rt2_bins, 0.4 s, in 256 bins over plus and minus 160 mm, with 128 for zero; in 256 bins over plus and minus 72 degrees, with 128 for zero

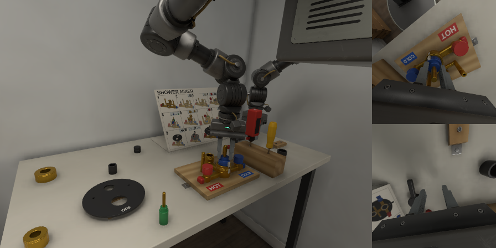R 567 -227 57, 0 0 -100, -97 -26 0, 40. L 363 84 93, 0 0 -100, 59 81 0, 27. Base. Camera -144 478 386, 87 -41 -29, -42 -91 4

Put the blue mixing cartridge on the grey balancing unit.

0 128 128 128 128 128 128 162 128 128 128 128 128 128 158 128 128 128
